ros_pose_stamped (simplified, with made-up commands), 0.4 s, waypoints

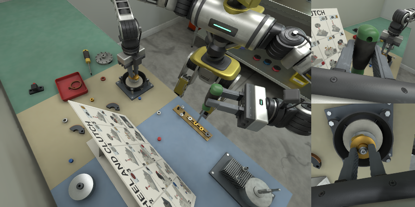R 399 -229 88, 0 1 -100, -100 10 0, 19. L 455 131 281, 34 -94 -6, -94 -34 0, 31. Base. Camera 742 151 594, -46 -32 -83, -63 77 5
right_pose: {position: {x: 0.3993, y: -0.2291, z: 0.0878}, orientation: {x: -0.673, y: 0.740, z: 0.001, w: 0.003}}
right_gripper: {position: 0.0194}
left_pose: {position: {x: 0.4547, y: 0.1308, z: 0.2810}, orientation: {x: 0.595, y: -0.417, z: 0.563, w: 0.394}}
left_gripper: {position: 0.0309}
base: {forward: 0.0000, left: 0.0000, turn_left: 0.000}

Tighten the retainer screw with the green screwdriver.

right_pose: {position: {x: 0.3998, y: -0.2300, z: 0.0915}, orientation: {x: -0.923, y: 0.386, z: 0.003, w: 0.002}}
left_pose: {position: {x: 0.4547, y: 0.1306, z: 0.2812}, orientation: {x: 0.593, y: -0.421, z: 0.561, w: 0.394}}
left_gripper: {position: 0.0000}
base: {forward: 0.0001, left: 0.0000, turn_left: 0.000}
